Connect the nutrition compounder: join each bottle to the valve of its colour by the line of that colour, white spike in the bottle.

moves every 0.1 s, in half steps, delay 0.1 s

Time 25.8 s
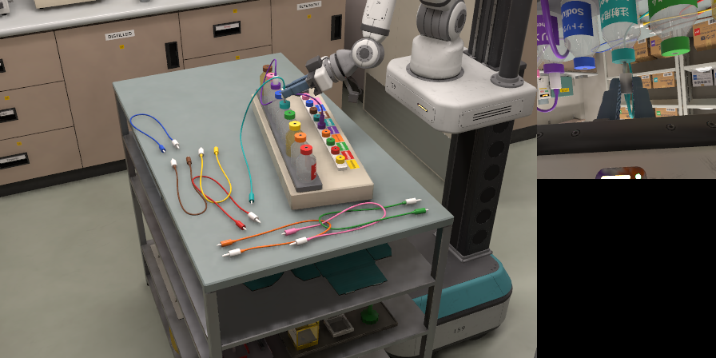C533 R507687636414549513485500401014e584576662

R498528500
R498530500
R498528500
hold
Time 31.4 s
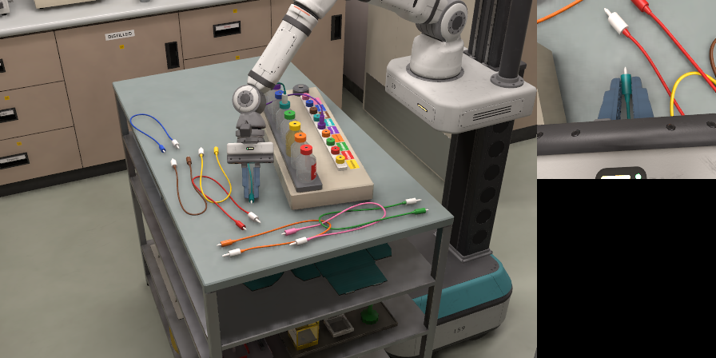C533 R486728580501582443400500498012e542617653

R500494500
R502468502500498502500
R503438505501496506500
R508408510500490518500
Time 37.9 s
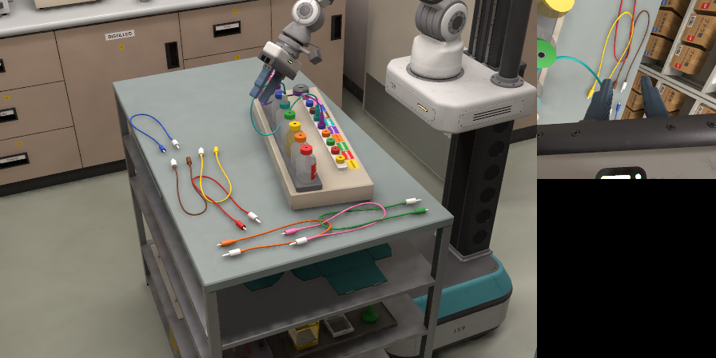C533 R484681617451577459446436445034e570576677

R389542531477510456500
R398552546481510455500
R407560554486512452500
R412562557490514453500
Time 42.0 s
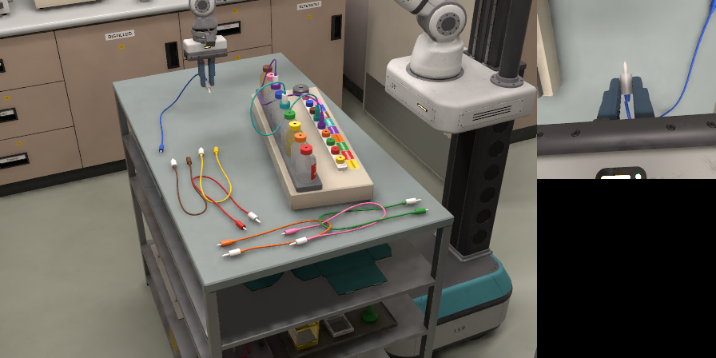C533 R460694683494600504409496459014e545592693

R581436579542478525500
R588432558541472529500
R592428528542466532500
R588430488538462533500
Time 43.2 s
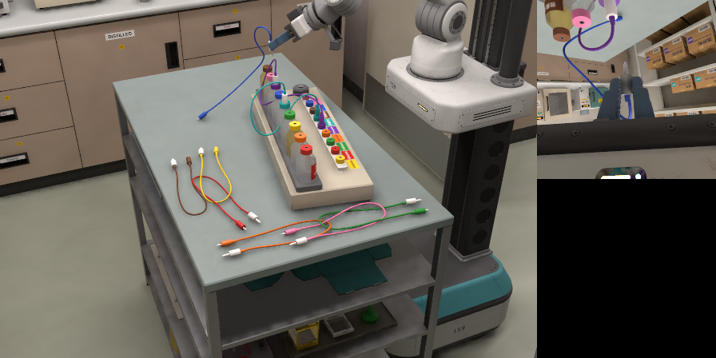C533 R501668659420556522470494405014e594566683

R514568456512476511500
R509554477507486506500
R503538495
R500522502
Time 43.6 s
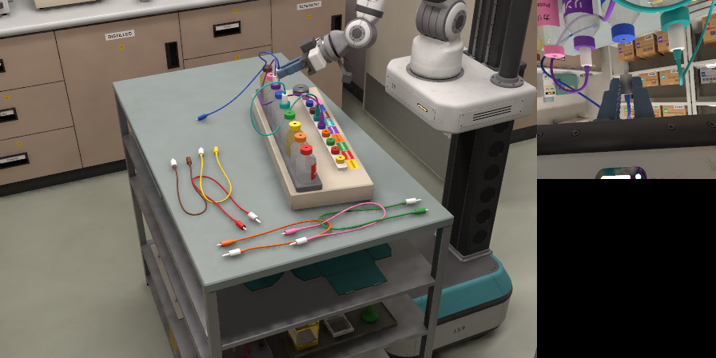C533 R504682651414549513485500401014e586571673

hold
hold
hold
hold
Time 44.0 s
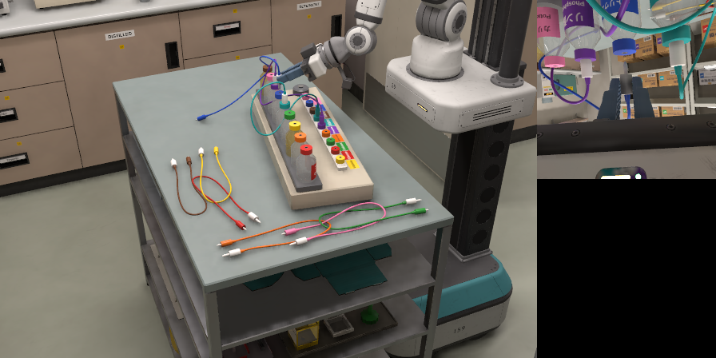C533 R504683651414549513485500401014e585571673

hold
hold
hold
hold
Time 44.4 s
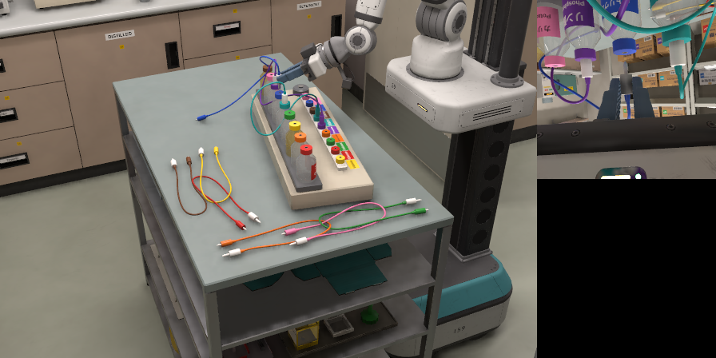C533 R504683651414549513485500401014e585571673

hold
hold
R502504498
R505508497502500500500
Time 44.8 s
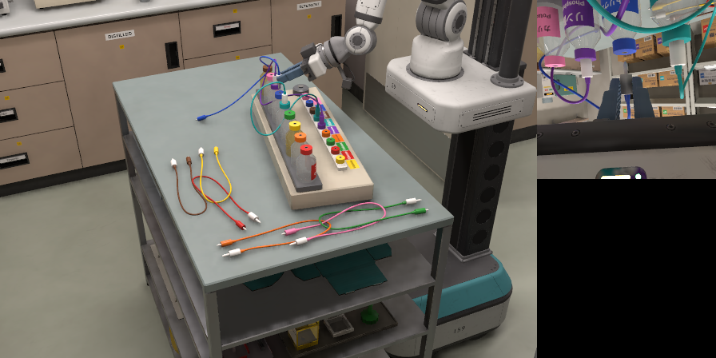C533 R504683651414549513485500401014e585571672

R502510498
R500510500
R500512500
R502518500
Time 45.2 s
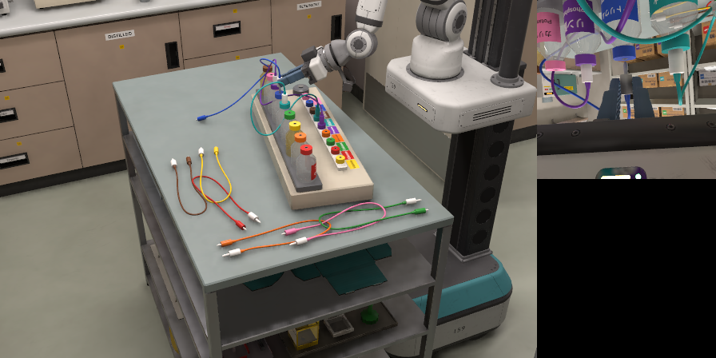C533 R504685651414549514485501401014e583573670

R500524498
R500526500
R500528500
R500532500
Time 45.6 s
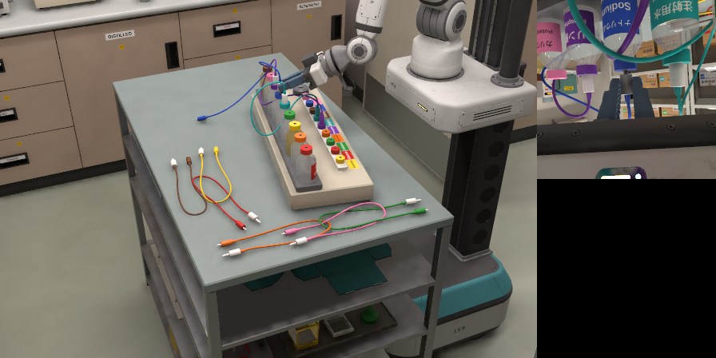C533 R504689651413547514485501401013e580575667

R498530500
hold
R500522500
hold
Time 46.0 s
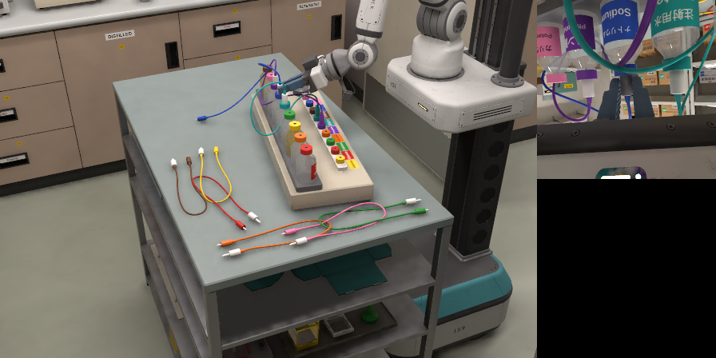C533 R504690650412546514485501401013e579576666

R500520500
R500512500501500496500
R500502500500500498510
R500500500500500500507
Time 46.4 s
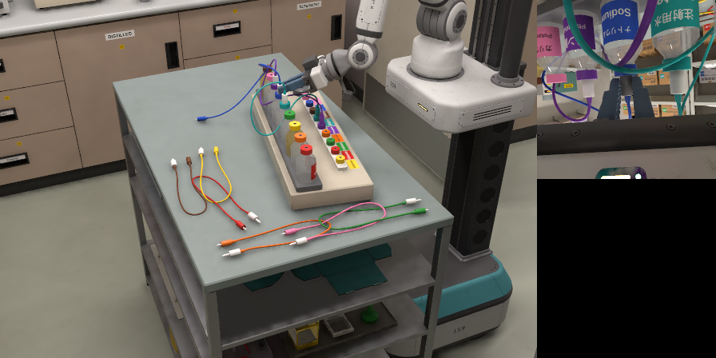C533 R504690650412545514485501401013e579576666

hold
hold
R504496501498500498500
R525486497
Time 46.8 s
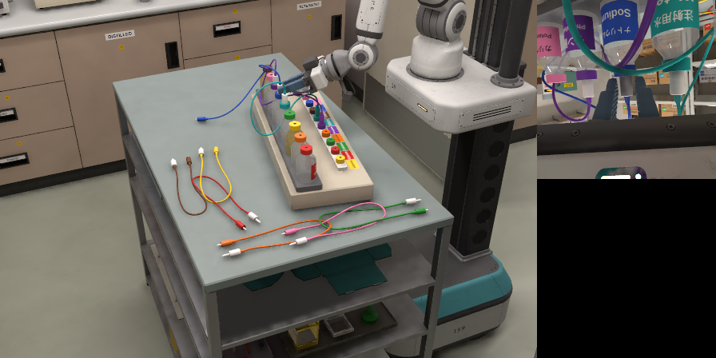C533 R504690650412546514485501401020e580576666

R549474492502500498500
R556456496515494495500
R544446505533488489509
R517448518545482483500
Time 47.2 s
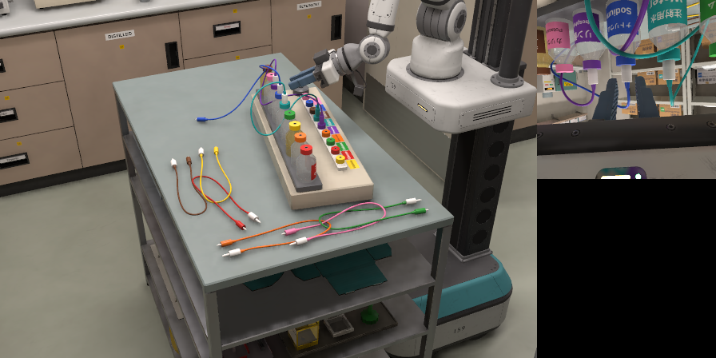C533 R514683650413547515488509401020e591569672

R491454523549480480500
R476460526551478480500
R468464526554476479500
R460468526554474479500
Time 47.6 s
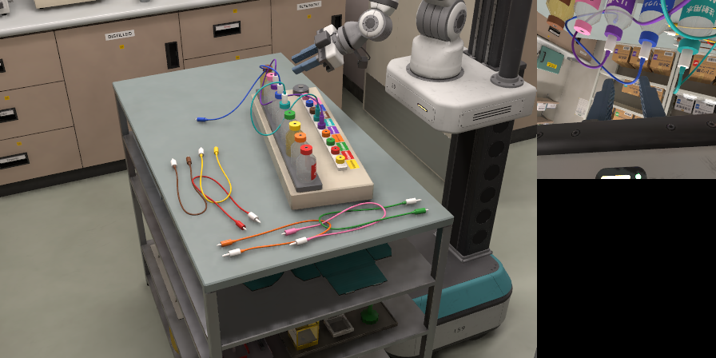C533 R511672655418554521510549414029e597565683

R453474529552474476500
R449478530552472476500
R445482529550470476500
R441488528549468474500
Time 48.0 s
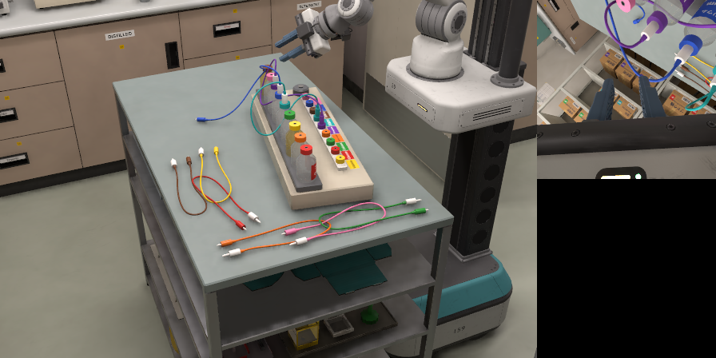C533 R499667661423559525537573443029e595565686

R436494529549464474500
R433504529547462473500
R433514525543462470500
R436526521541460470500
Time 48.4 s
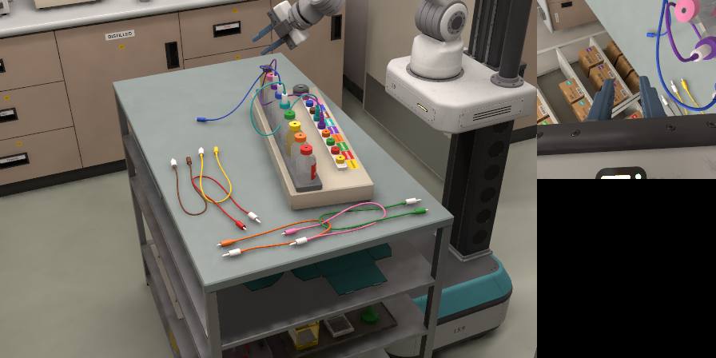C533 R487667667429565526561576477029e587567686

R439536520539458470500
R442546520537458469500
R445552517533456468500
R450556516529456469500
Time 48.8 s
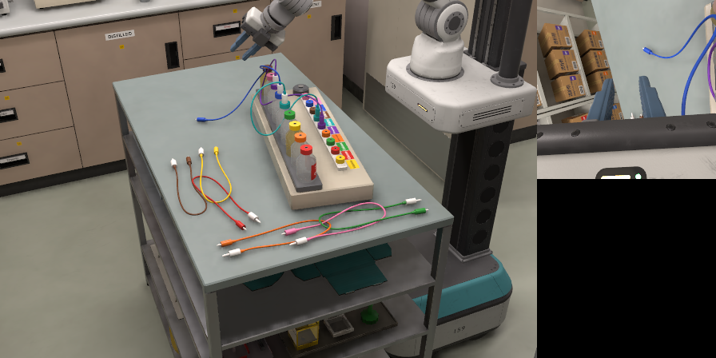C533 R474676671437574525578560519029e573573685

R453556517527456471500
R457558517524458472500
R458558516522458474500
R460558516520456476500
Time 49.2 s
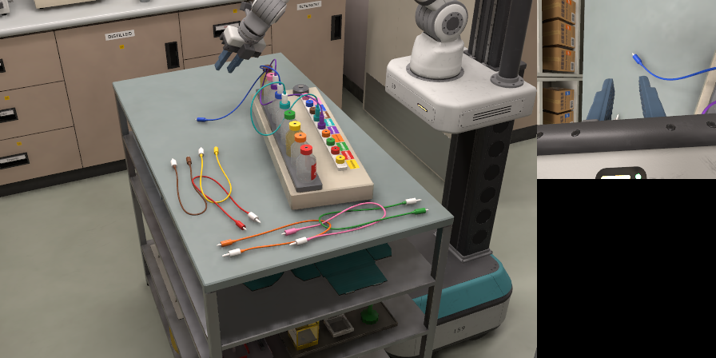C533 R463689674448583521577535554029e560581685

R462556516518456475500
R464556517515456477500
R464558517513458476500
R466556515511458478500
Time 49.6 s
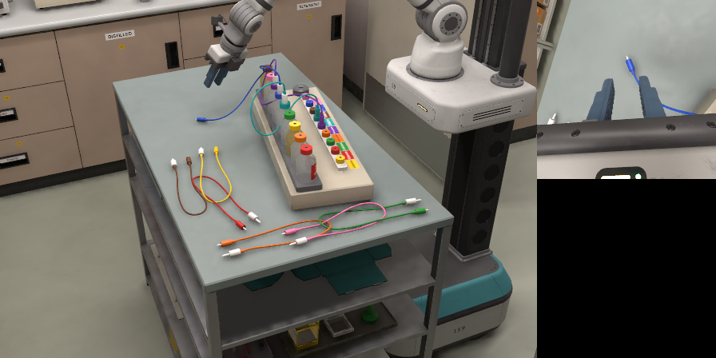C533 R454703678459590515557512582029e547591687

R470552514510460480500
R477546513508466483500
R481540510505472487500
R488530508504482493500
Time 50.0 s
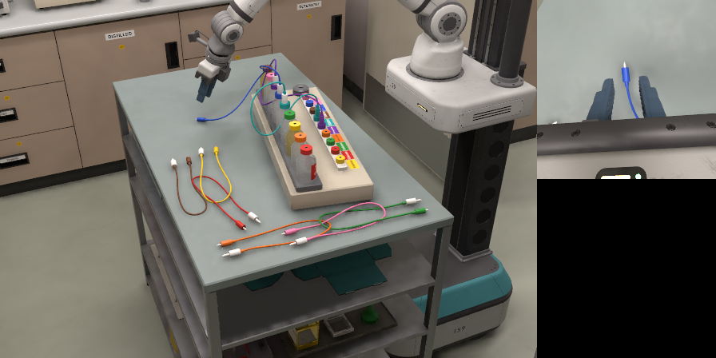C533 R448714681468594511535501594029e538600688

R493522505500490498500
R500512502500496500500
hold
R500498498
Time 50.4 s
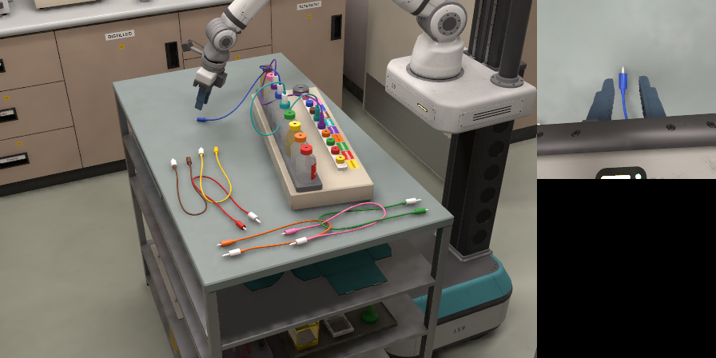C533 R447717682469595510531500595029e537602689

hold
hold
hold
R499524496503508507500
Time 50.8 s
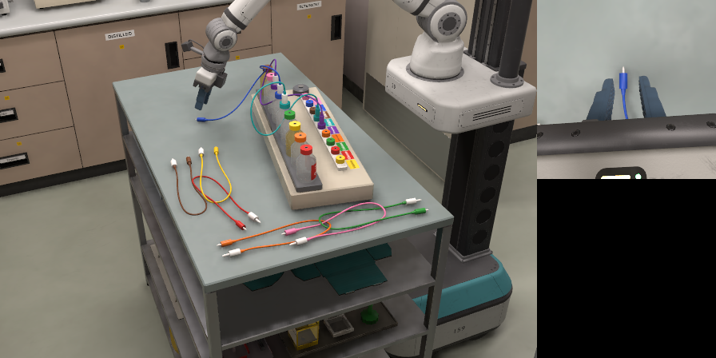C533 R447717681469595510531500595029e537602689

R500548492505514513500
R500552490504510511500
R501538494503506507500
R500522498
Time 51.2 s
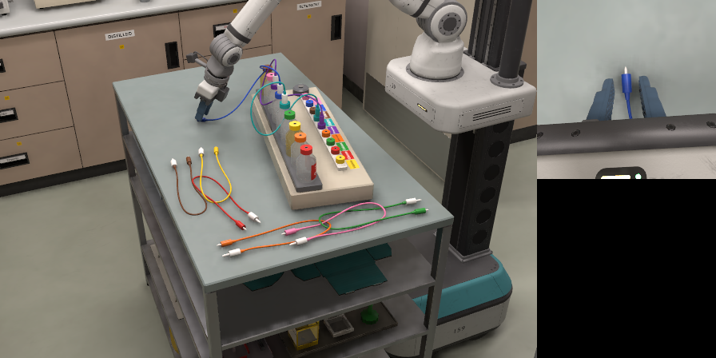C533 R447727680463592515538500593029e534607685

R500512498500500502470
R500504500
hold
hold
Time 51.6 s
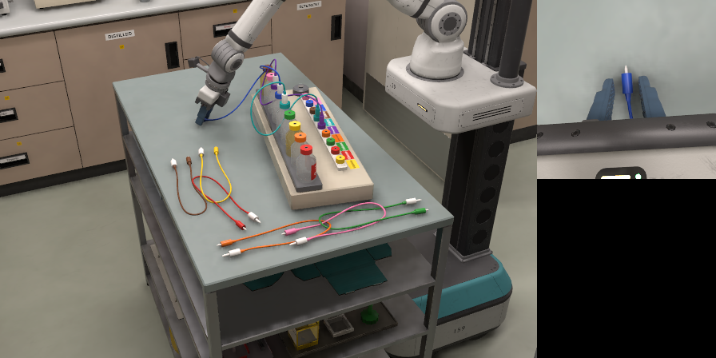C533 R447728680462591515538500593020e533608685

hold
hold
R502494500
R506468501498502498500
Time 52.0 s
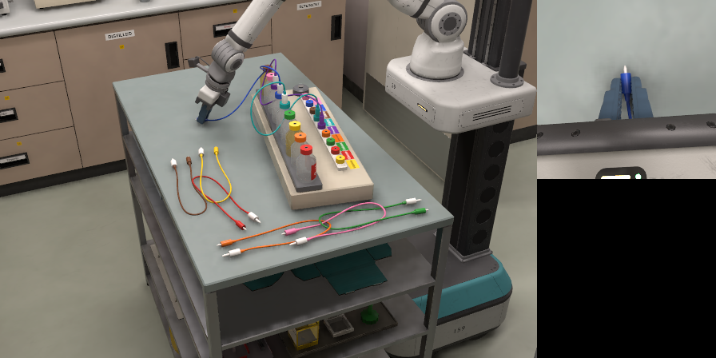C533 R447728680462591515538500593011e534608685

R518436500497506495500
R549418500488514489500
R580414501478522481500
R595416504471526473500
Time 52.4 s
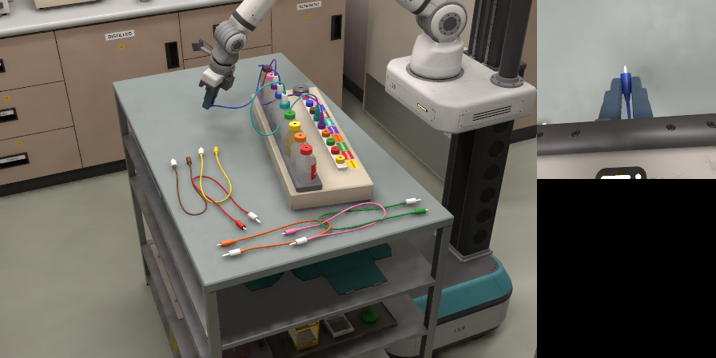C533 R460710680473596508550506587011e543595688

R599416505467528471500
R596416508463528472500
R596416512461526471500
R598418519458526468500
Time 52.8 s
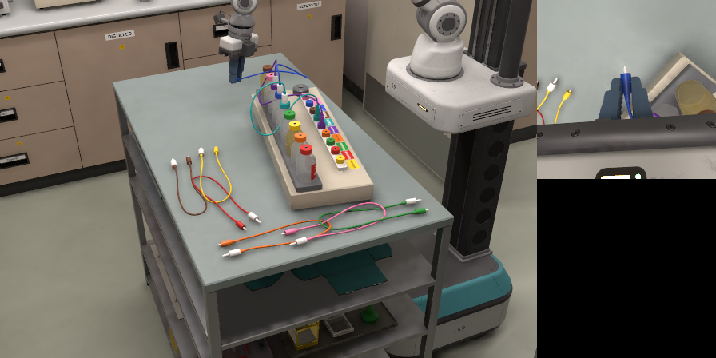C533 R478694682491599489566515574011e558580697

R600422519452528467500
R608438513448528466500
R616462502446528464500
R612506481445530460500
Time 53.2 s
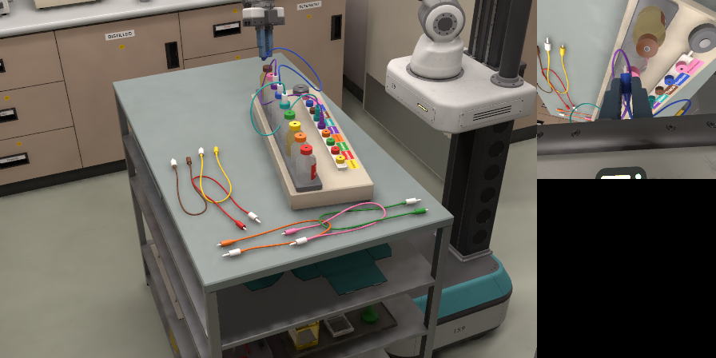C533 R501680684508588453584520551011e571572706

R602544463446530458500
R583568456450526459500
R568574461457524464500
R551568470467518472500
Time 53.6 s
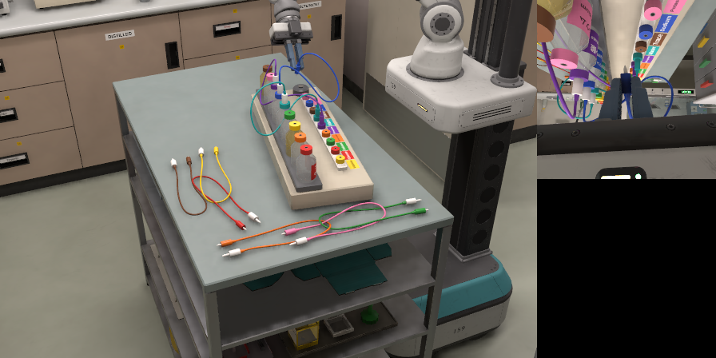C533 R522695675517558420597505524011e561579713

R535558481479512481500
R519546490490508490500
R505532497
R502516500
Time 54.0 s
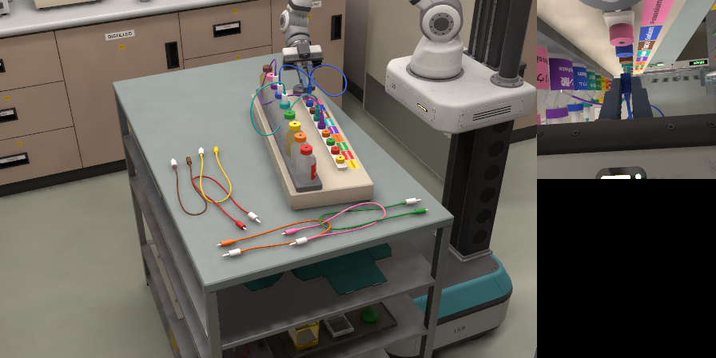C533 R525703673517551416598500519011e551587716

hold
hold
hold
hold
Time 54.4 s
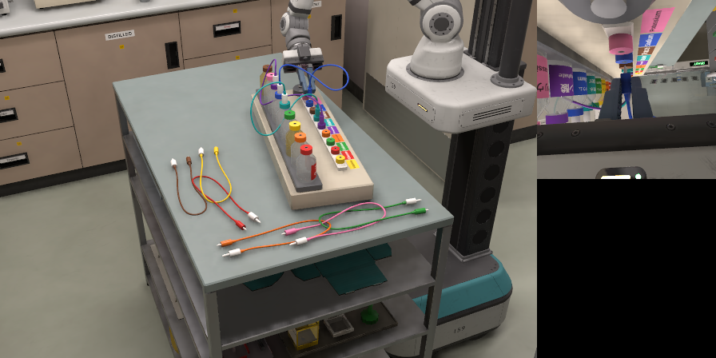C533 R525703673517551416598500520011e550587716

hold
hold
hold
hold
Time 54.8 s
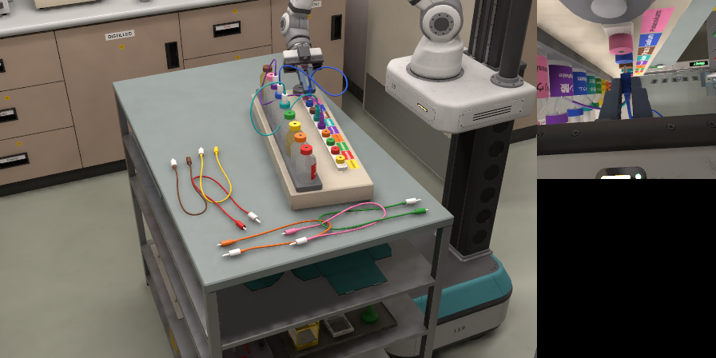C533 R525703673517551416598500520011e550587716

hold
hold
R499502496
R500504492498500500500
R501504494
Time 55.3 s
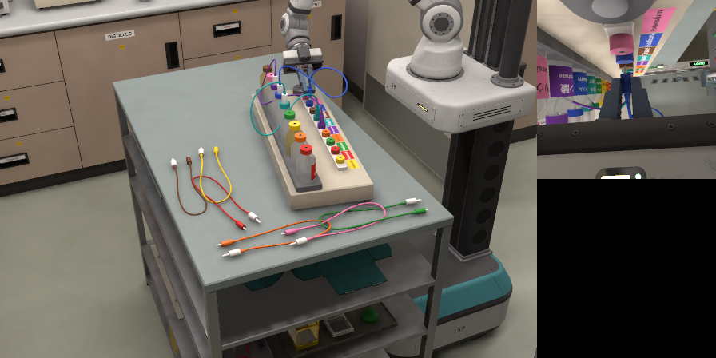C533 R525704672517551416598500520011e550588716

R500504498
R500506500
R500510500
R500516500
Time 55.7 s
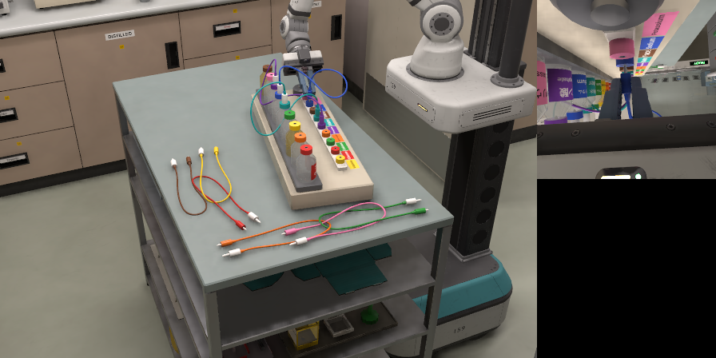C533 R525705672517550415598500520011e549589716

R500520500
R500524500
R498530500
hold
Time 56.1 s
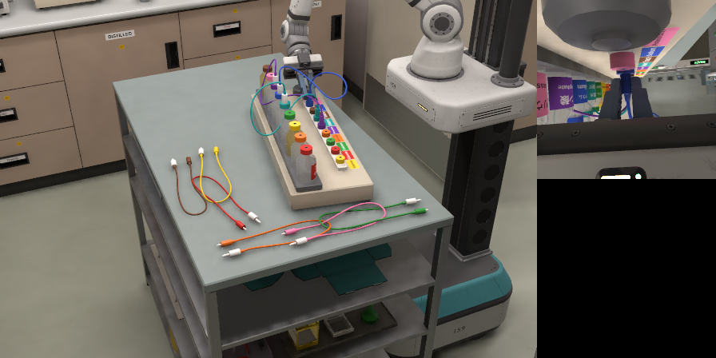C533 R525708672517548414598500520012e546591717

R500522500
hold
hold
R500508500504500501500
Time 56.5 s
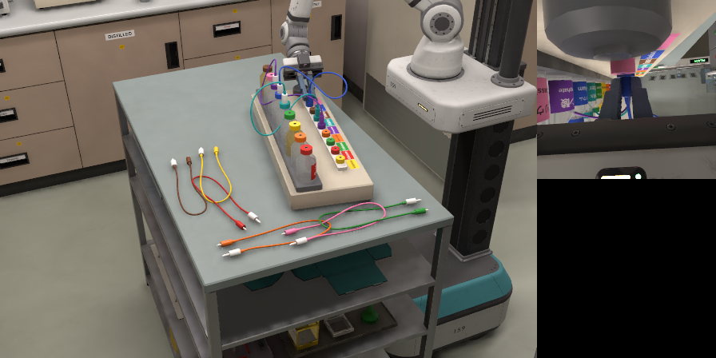C533 R525708672517548414598500519011e545592717

R500502500500500500510
R500500500
hold
hold
